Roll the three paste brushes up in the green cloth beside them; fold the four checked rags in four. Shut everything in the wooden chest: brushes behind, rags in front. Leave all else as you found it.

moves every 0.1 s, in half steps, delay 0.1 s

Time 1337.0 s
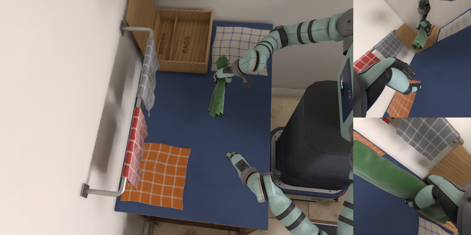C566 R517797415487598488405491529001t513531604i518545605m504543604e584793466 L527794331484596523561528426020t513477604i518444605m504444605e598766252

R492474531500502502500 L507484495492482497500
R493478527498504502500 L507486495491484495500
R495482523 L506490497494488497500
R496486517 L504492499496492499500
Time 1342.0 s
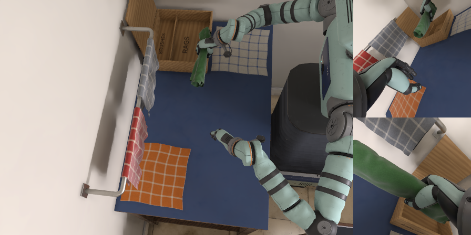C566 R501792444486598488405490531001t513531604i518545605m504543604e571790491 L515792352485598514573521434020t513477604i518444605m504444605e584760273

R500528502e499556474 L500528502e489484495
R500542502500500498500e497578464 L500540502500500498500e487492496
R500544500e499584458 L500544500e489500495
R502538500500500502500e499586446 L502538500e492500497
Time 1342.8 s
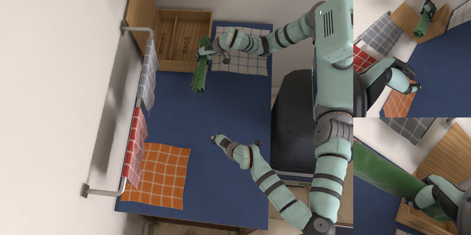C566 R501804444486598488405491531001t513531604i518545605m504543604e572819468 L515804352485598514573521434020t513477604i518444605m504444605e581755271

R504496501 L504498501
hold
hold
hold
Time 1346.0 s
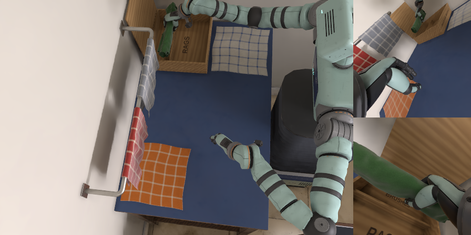C566 R463805493486598488405490531001t513531604i518545605m504543604e560794494 L515804352485598514573520434020t513477604i518444605m504444605e581755271

R480502531
R483500524
R486500520
R492498513
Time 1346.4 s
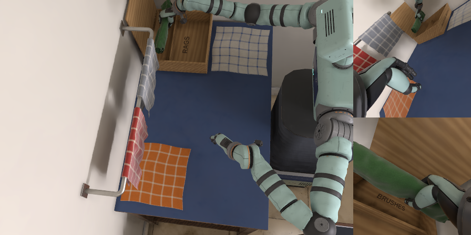C566 R459806498486598488405490531001t513531604i518545605m504543604e557789494 L515804352485598514573520434020t513477604i518444605m504444605e581755271

R495498509
hold
hold
hold
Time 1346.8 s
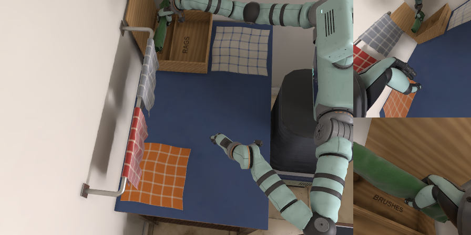C566 R458806499485598488405490531001t513531604i518545605m504543604e557788494 L515804352485598514573520434020t513477604i518444605m504444605e581755271

hold
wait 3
R502498500
R502502500
R500508502498500498500
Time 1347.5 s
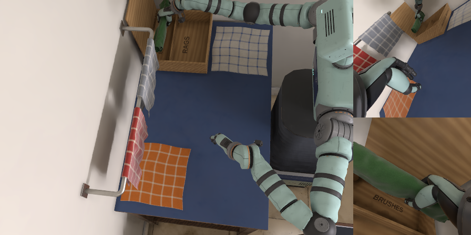C566 R457807499485598488405490531001t513531604i518545605m504543604e557788494 L515804352485598514573520434020t513477604i518444605m504444605e581755271

R499512504496500497500
R499514504496498497500
R499518506496498497500
R499520506
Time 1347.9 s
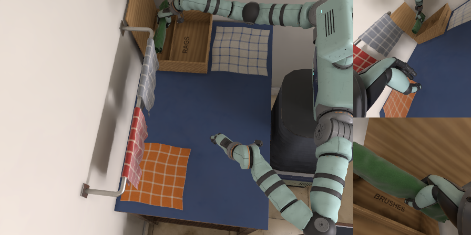C566 R456811500489598485405494530001t513531604i518545605m504543604e556787493 L515804352485598514573520434020t513477604i518444605m504444605e581755271

R501520504498500498500
R502520502
R502520502
R502520502
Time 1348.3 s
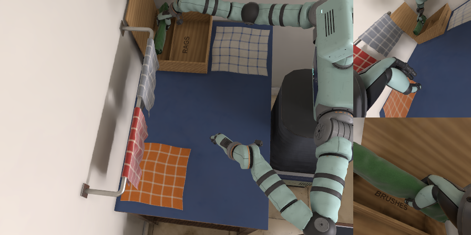C566 R456816501490598484405495530001t513531604i518545605m504543604e555787492 L515804352485598514573520434020t513477604i518444605m504444605e581755271

R504520499
R504520499
R504522499
R504522499
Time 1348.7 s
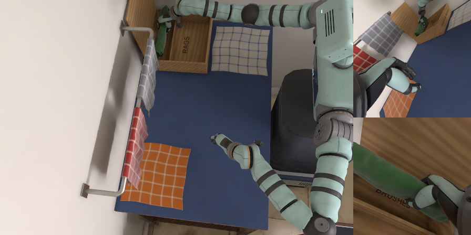C566 R456822501489598484405495530001t513531604i518545605m504543604e556789491 L515804352485598514573520434020t513477604i518444605m504444605e581755271

R504520499
R504518499
R502518502
R502518502
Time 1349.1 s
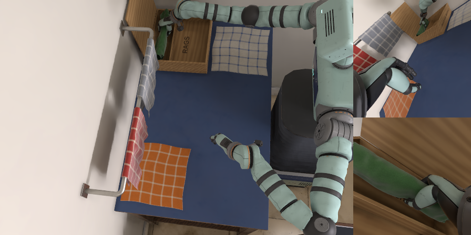C566 R456827501490598484405495530001t513531604i518545605m504543604e556790491 L515804352485598514573520434020t513477604i518444605m504444605e581755271

R504518499
R504514499
R504510499
R504506499
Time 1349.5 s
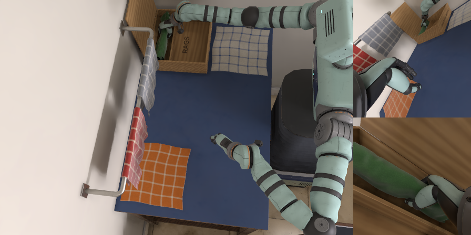C566 R456832501490598484405495530001t513531604i518545605m504543604e556790490 L515804352485598514573520434020t513477604i518444605m504444605e581755271

R504502499
hold
R504496499
hold
hold
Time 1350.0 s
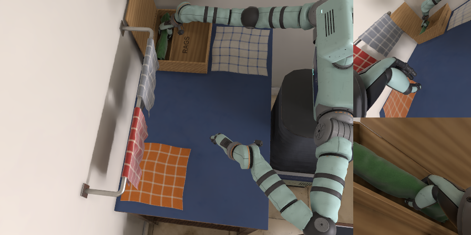C566 R456833501489598484405495530001t513531604i518545605m504543604e556790490 L515804352485598514573520434020t513477604i518444605m504444605e581755271

R502498500t501505499i499496499
Rt500499500i500501500m499504501
Rt500490501i500511501m499514502
Rt500484501i500518501m500519501
Rt500484500i500518500m500514500
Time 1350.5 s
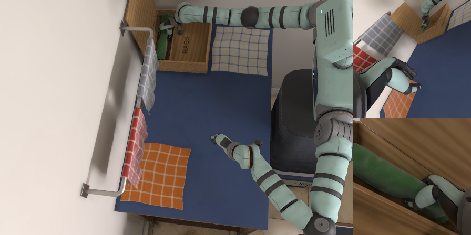C566 R455833501489598484405495530013t513526604i518551605m503551606e556790489 L515804352485598514573520434020t513477604i518444605m504444605e581755271

Rt500490500m500510500
Rt500496500i500504500m500505500
Rt500496500m500505500
Rt500495500m500506500
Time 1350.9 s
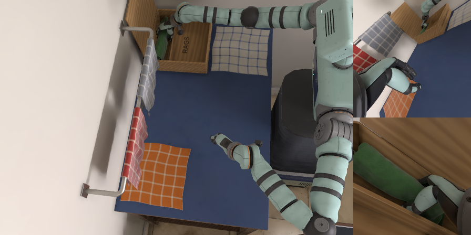C566 R455833501489598484405495530033t513517604i518565606m503561605e555790489 L515804352485598514573520434020t513477604i518444605m504444605e581755271

Ri500499500m500506500
Rt500494500m500507500
Rt500493500m500508500
Rt500492500m500509500
hold
Rt499491500m500510500
Rm500511500
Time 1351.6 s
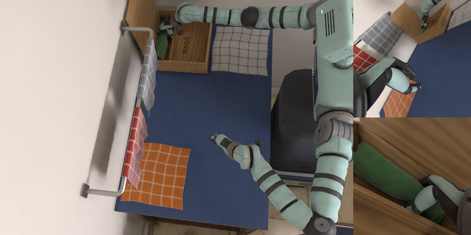C566 R455833501490598484405495530033t513517604i518565606m504561605e555790489 L515804352485598514573520434020t513477604i518444605m504444605e581755271

Rt499490500m500512500
Rt500486499i500503499m500516499
Rt500481499i500507500m500522499
Rt500479498m500524498
Rt499478498i500504500m500526498
Rt499478497m500526497
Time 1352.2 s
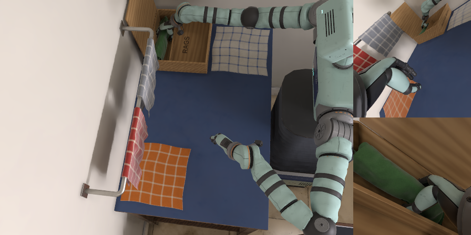C566 R456833501490598484405495531041t513513605i518571606m504563605e556790489 L515804352485598514573520434020t513477604i518444605m504444605e581755271

Rt499478496m499527496
Rt499476496m499528495
Rt499474496m499528495
R504492501500496502500t499471495m499529494
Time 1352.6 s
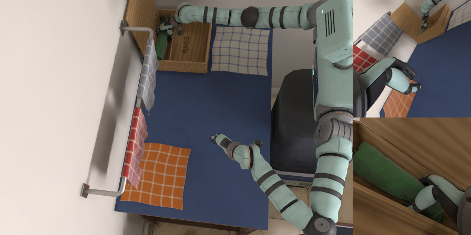C566 R456834501490598484405495531040t513516605i518571605m503566605e555790489 L515804352485598514573520434020t513477604i518444605m504444605e581755271

R504488501500494502500t500475497i500499500m500513498
R504486501502494504500t500487500i500496500m500501500
R504484499502492504500t500493500i500494500m501497500
R506480499502492502500t500496500i500494500m501497500
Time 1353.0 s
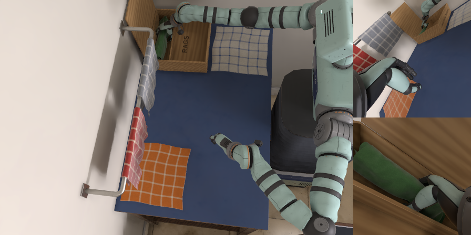C566 R455833501489598484404494527039t514514606i518568605m503563605e556790490 L515804352485598514573520434020t513477604i518444605m504444605e582755271

R508480499502494502500t499499499m501499500
R508484497502496502500t499499499i500495500m500496500
R506486499t499500499i500494500m500493500
R506486501t499497500i500501500m500504500
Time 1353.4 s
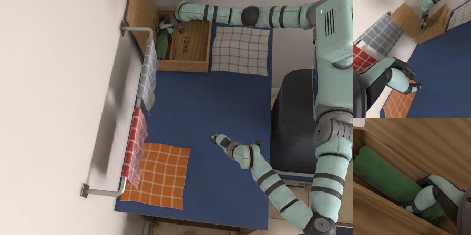C566 R456830501489598485403493524031t513516604i518562605m504559605e556790491 L515804352485598514573520434020t513477604i518444605m504444605e582755271

R506484501t499490500i500509500m500512500
R504484499t499487500i500510500
R504482499t499486499i500507500m500505500
R504478499t499485499m500506500
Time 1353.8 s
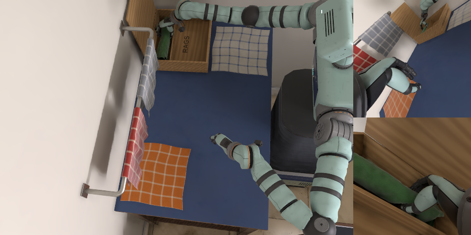C566 R456828501489598485403493525040t513514605i518570605m503565605e557790491 L515804352485598514573520434020t513477604i518444605m504444605e581755271

R504480499t499485499m500507500
R504486499t499487499m500509500
R504490499t499487499m500510500
R504490499m500510500
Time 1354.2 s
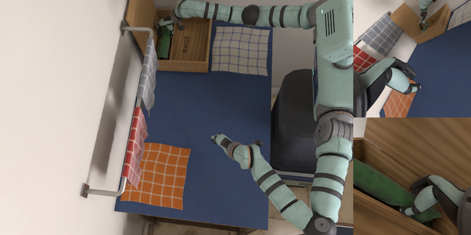C566 R456825501489598485403493525047t513509605i518571605m503566606e556790492 L515804352485598514573520434020t513477604i518444605m504444605e581755271

Rm501511499
Rm501512498
Rt498487498m501513498
Rm501512498
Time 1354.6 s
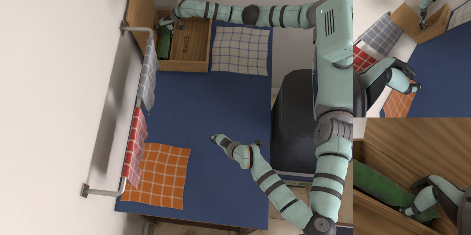C566 R456824501488598485403492525050t513508605i518571605m504570605e557790492 L515804352485598514573520434020t513477604i518444605m504444605e581755271

hold
Rt498486498
Rm500511500 L502496502t500504500i500497500m500496500
R502494500t498485498 L503496508500498500500t500505500i500496500m500495500
R504488499 L506496513500496500500i500496500
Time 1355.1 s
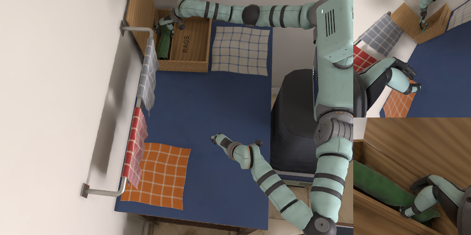C566 R456824501488598485404493525049t513509604i518571605m504571605e556790492 L515804352485598514573520435024t513479604i518443605m504443605e581756271

R504480498t498484498 L509498523498494498500
R506474497t498487498 L515498534498492496500
R508468497t499490498 L518496542498490496500
R506464497t500502501 L519496550498488496500
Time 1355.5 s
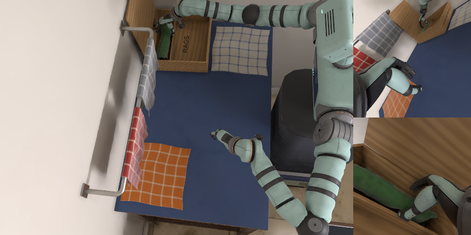C566 R457820500489598485403493525065t511497602i518571605m503577605e557790492 L517804358486598512577518438030t513482604i518439605m504440605e575764274

R506464499t501508502 L517496554498486496500
R508464499500498500500t501509502m500494501 L517498556496488497500
R508468497m500491501 L520500560496488497500
R507472495502498500500t501505501 L522502562498488496500
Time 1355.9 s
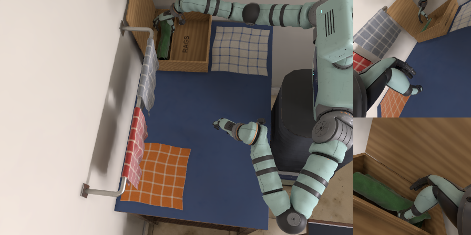C566 R457813500489598485403493524058t512504604i518571605m504578605e557788493 L520804370488599508583514446030t513482604i518439605m504440605e560774283

R509476493502496500500 L523504566499490496500
R509480493502496500500t500502500 L523506570499492496500
R509482493502496500500 L523506572499492496500
R509482493502496502500 L521508572499492494500
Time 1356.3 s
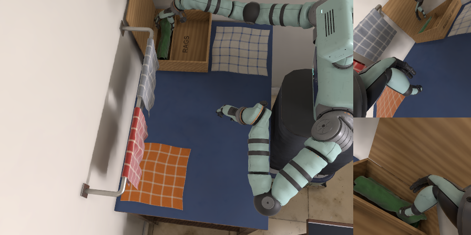C566 R459809498489599486403492522052t513507605i518571605m504572605e557788494 L525806385491599507587511452030t513482604i518439605m504440605e546781300

R509482493504496501500 L521508572499492494500
R511482493 L523508572499492496500
R511482493502496500500 L523506572499492496500
R509482493502496500500 L525506571501492496500
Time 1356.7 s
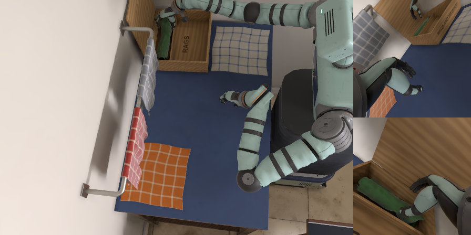C566 R460806497489599489402491519052t513507604i518571605m504572605e558789495 L529809401494600505590507458030t513482604i518439605m504440605e536783320

R509482491502496502500 L523508572501492496500
R509482491504496501500 L523508570499492496500
R509482493504496499500e499492506 L523508570499492496500e493506586
R509482493502496500500 L523508570501492496500e500508581
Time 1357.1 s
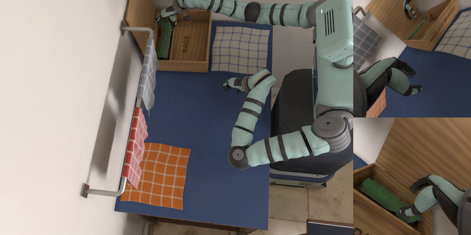C566 R461802496489599491402490516052t513507604i518571605m504572605e558789496 L534811417497600504593504464030t513482604i518439605m504440605e532783340

R509482493502496500500 L523508568501492496500e504506576
R509484491 L520510564501492496500
R509488491502498502500 L518516558501494496500
R507488491 L517518552502496498500
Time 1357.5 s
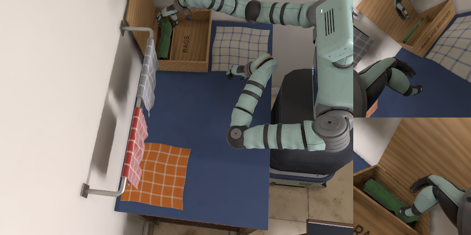C566 R463800494488599493401490513052t513507604i518571605m504572605e559789496 L538815434501600504596500471030t513482604i518439605m504440605e534784357

R507490491500498500500 L514522547502496500500
R507492491 L512524543502496500500
R507494491 L511528541502496500500
R507492491 L511528539502496500500
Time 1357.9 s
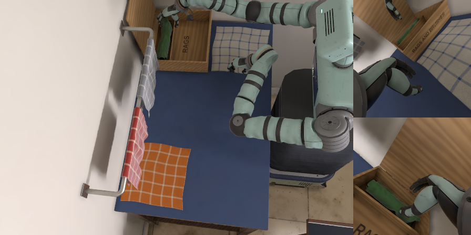C566 R464799493489599492401489512052t513507604i518571605m504572605e559789496 L540820444502600504596499473030t513482604i518439605m504440605e537787367

R507492491 L509528539502496502500
L509526537
R505494493 L508522533502498500500
R505494493 L507518525502496500500
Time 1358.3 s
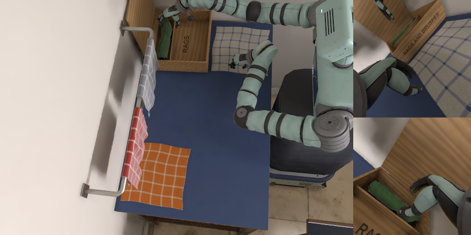C566 R465798492489599492401490512052t513507604i518571605m504572605e559790496 L542827453501600505597500476030t513482604i518439605m504440605e542789375

L506512517
R503496496 L505506509
hold
hold
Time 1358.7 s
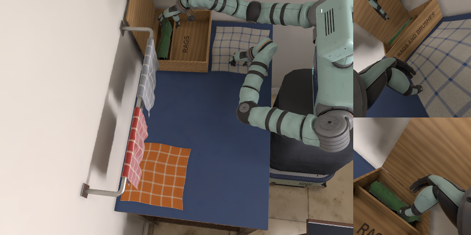C566 R465798491489599492401490512052t513507604i518571605m504572605e559790496 L543830457501600505597500478030t513482604i518439605m504440605e544790377

L502496498
hold
hold
R504494498 L501496496
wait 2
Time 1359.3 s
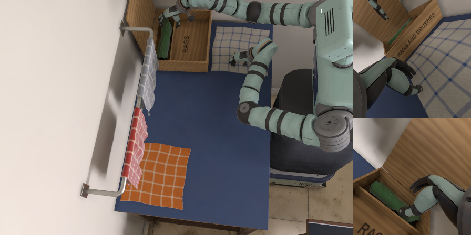C566 R465798491489599492401490512052t513507604i518571605m504572605e559790496 L543830456501600505597500477030t513482604i518439605m504440605e544790377

hold
L502500498498500500500
L501504496
L503510496496498501500
R501496496 L503514494494498503500e499490508
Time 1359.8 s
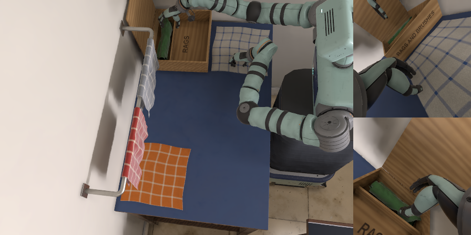C566 R465798491489599492401490512052t513507604i518571605m504572605e559790496 L543832456501600503598500478030t513482604i518439605m504440605e544790378

L503516496494498503500e495484509
L501514496496498501500e497486506
L503510496e497488504
L502506498e496486502
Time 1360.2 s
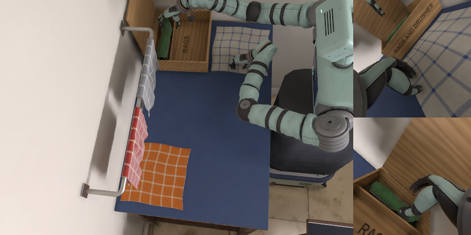C566 R465798491489599492401490512052t513507604i518571605m504572605e559790496 L543836455500600500598500479030t513482604i518439605m504440605e543787379

L502502498e496486502
L502500498e494486503
hold
hold
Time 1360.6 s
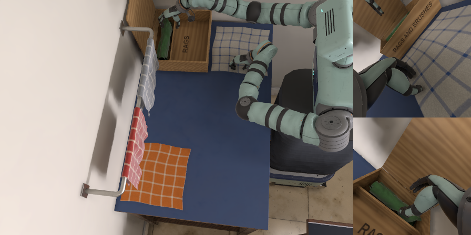C566 R465798491489599492401490512052t513507604i518571605m504572605e559790496 L543836455500600500598500479030t513482604i518439605m504440605e542785380

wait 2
Lt500497500i500502500m500502500
Lt500495500i500504500m500504500
Lt500495500i500504500
Lt500495500i500505500m500504500
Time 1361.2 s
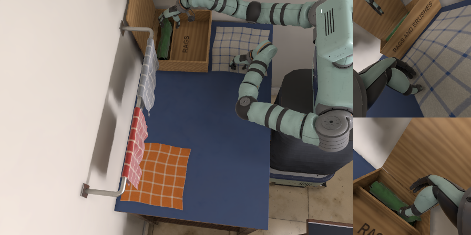C566 R465798491489599492401490512052t513507604i518571605m504572605e559790496 L543836456500600500598500479024t513479604i518443605m504443605e542785380

Lt500496500i500505500m500504500
Lt500496500i500505500m500504500
Lt500496500i500505500m500504500
Lt500496500i500505500m500504500
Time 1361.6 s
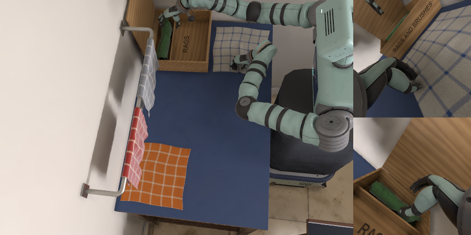C566 R465798491489599492401490512052t513507604i518571605m504572605e559790496 L543836456500600500598500479015t513475605i518448605m504448605e542785380

Lt500495500i500505500m500504500
Lt500495500i500506500m500504501
Lt500495500i500506500m500504501
Lt500495500i500506500m500505500
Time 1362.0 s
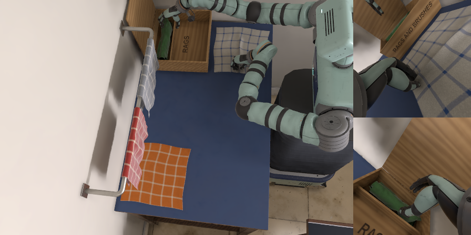C566 R465798491489599492401490512052t513507604i518571605m504572605e559790496 L543836456500600500598500479004t513470605i518454606m504453605e542784380

Lt500495500i500506499m500505500
Lt500494500i500507498m500505500
Lt500493499m500505500
Lt500497499i499503499m500506499
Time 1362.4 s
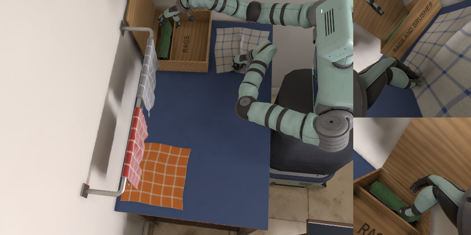C566 R465798491489599492401490512052t513507604i518571605m504572605e559790496 L543836456500600500598500479000t513468606i519457606m504457606e542784380

Lt500491497i499506498m500503498
Lt501486496i498508497m500504498
Lt501482494i498511496m500504497
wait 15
Rt500506500i500495500m500494500 L501498496t503481493i500512495m501505497
R503496496t500511500i500489500m500489500 L501496494
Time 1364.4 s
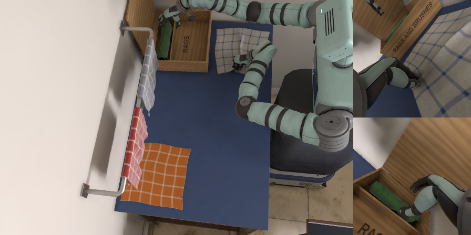C566 R465798491489599492401490512051t513507604i518571605m504572606e559790496 L543836456500600500598500479000t512468606i517457606m503458606e542784380

R507496493t500504500i500498500m500499500 L501494492m501506497
R509496489t501508499i500495499m500498499 L501490490t502481493
R514496486t500502500i500496500m500496500 L500486486
R518496482t500503500m500495500 L500486482
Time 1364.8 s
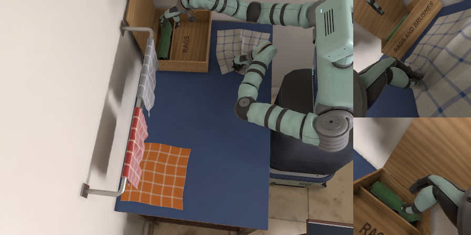C566 R466798490488599492401489512036t513516604i518564605m504566605e560792496 L543835454500600500598500479000t512466605i521460605m504457606e541784378

R523498477t500498500i500500501m500498500 L499488474
R531498474502500498500t500505499i500497499m500499499 L498490466500498500500
R538498469t500501500i500499500m500498500 L497492458
R542498464500498498500t500502500i500497499 L496494452
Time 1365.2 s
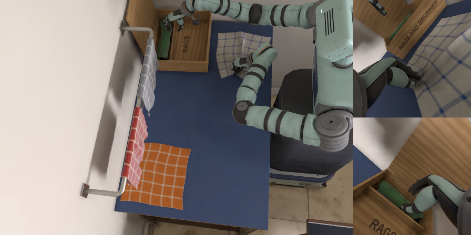C566 R472798485489599493401490512030t513518604i518560605m504562605e563796496 L542833448500600501598500480000t512466605i521460605m504457606e538783372

R543498462499496496500t500506499i500495499m500497499 L495496448498498500500
R543498462t500499500i500501500m500499500 L493496448
R545498462499498496500t500498501 L494496450
R546498464m500501501 L496496450500498500500
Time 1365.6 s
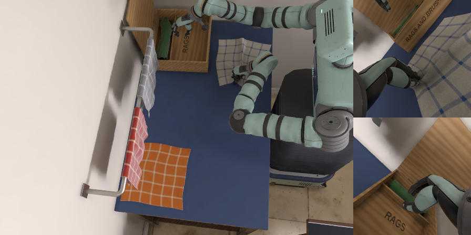C566 R481798477490599493401491511026t513521604i518558605m504560605e566801496 L541833437500600500598500480000t512466605i521460605m504457606e534783363

R546498464499498496500 L495496448
R545500462 L495496448498498500500
R543500462501498496500 L496496450498498500500
R543502462 L494496450500498500500
